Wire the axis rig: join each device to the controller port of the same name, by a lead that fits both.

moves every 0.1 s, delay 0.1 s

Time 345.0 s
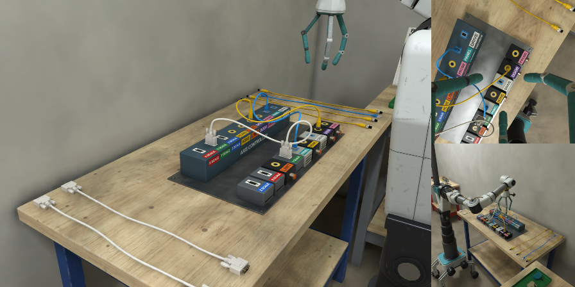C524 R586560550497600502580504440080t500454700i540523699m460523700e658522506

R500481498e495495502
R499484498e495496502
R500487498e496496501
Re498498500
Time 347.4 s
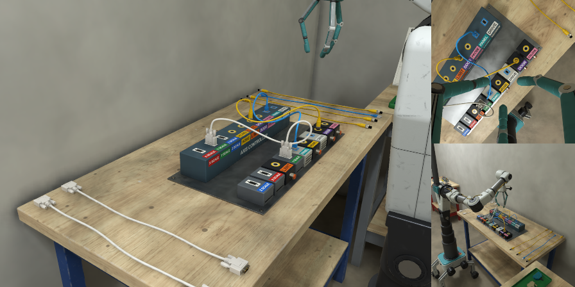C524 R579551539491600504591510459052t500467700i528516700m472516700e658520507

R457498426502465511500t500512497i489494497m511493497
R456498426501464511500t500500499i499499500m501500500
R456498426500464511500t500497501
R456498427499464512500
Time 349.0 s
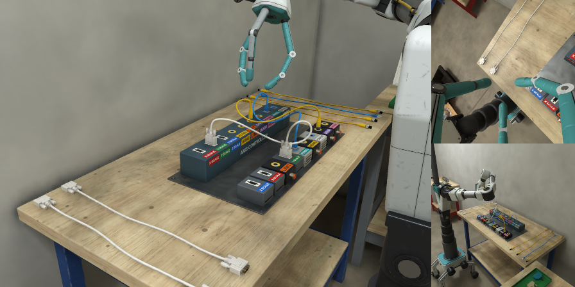C524 R522550449478585452536553576046t500471700i526515699m474515699e620511518

R460529445488465503500e421523498
R464544452488465502500e425533493
R467558457488464501500e427542488
R469566460488464501500e425548481
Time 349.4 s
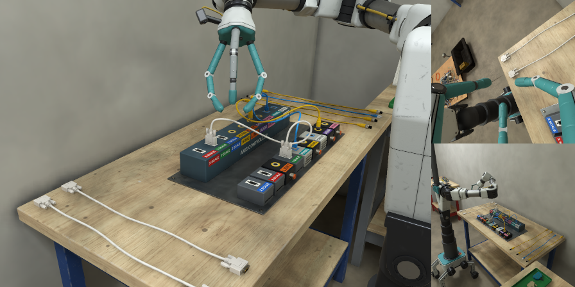C524 R511558431497577436505564577046t500471700i526515699m474515699e594516518

R470570461489464499500
R470571461489465498500
R470571460490465497500
R471571460490465496500
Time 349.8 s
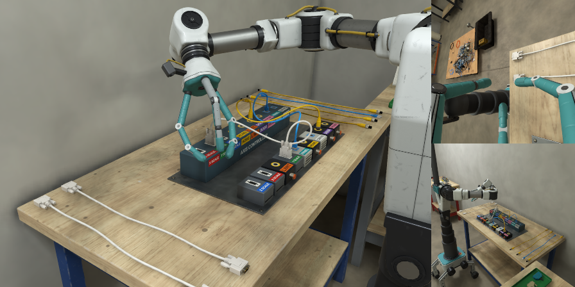C524 R503579420525568431478573565046t500471700i526515699m474515699e568531510

R477570464491466496500e425542434
R484568468492468495500
R493564476493470495500
R500559482494473495500
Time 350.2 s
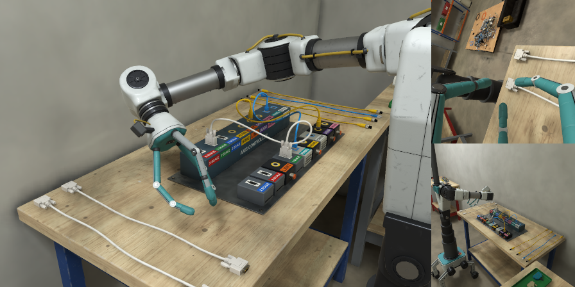C524 R497601409552559439462581545046t500471700i526515699m474515699e544545490

R503547488496479496500
R504534492497485497500
R504520495499491499500
hold
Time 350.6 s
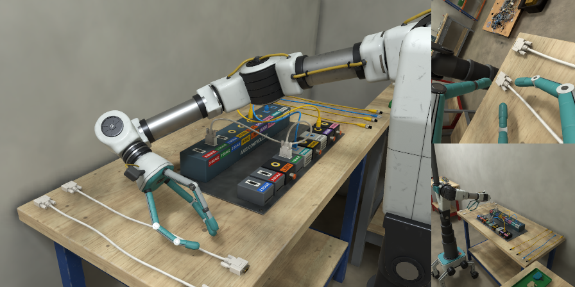C524 R499615406568553449457585532046t500471700i526515699m474515699e533555473

hold
hold
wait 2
R500499499
hold
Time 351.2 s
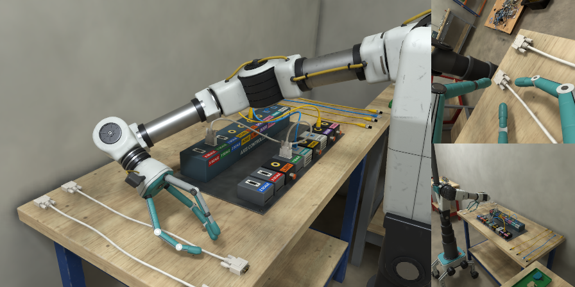C524 R499617406569553451456585530046t500471700i526515699m474515699e532556470

R500500499
R500500499
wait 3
R505500496
R510500493
R517501489
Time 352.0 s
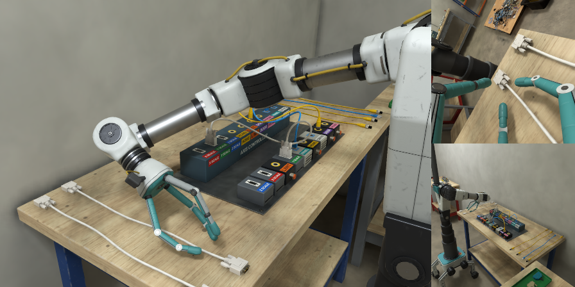C524 R500617406569553451456585530046t500471700i526515699m474515699e532556470

R522501487
R524503485
R523505485
R519508486
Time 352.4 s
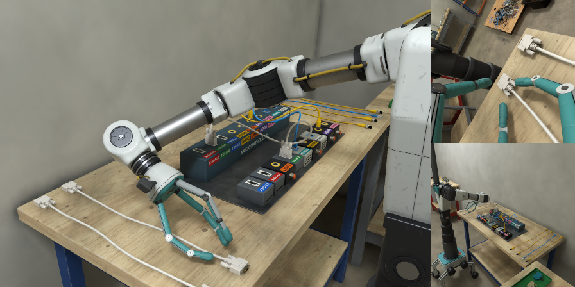C524 R505618403569553451456585531046t500471700i526515699m474515699e535557474

R515511488
R510512492
R506511495
R503508497
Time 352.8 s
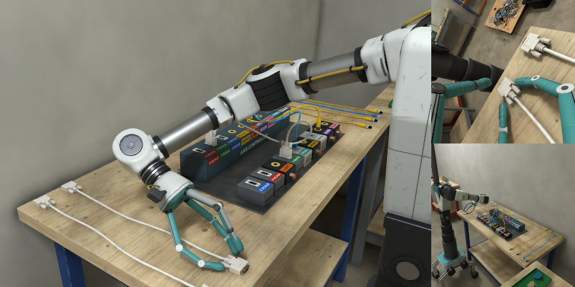C524 R511622399569553451456585530046t500471700i526515699m474515699e537560476

R502506498
R501504498
hold
Ri500503501m500503501
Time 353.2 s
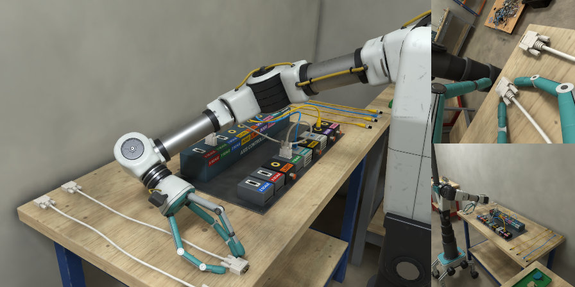C524 R511623399569553451456585530045t500471700i526513699m474512699e537561475

hold
Ri500504501m500505501
Ri500505501
Ri488496500m512496500
Ri482492497m519492497
Ri486493498m514494498
Ri488499498m512499498
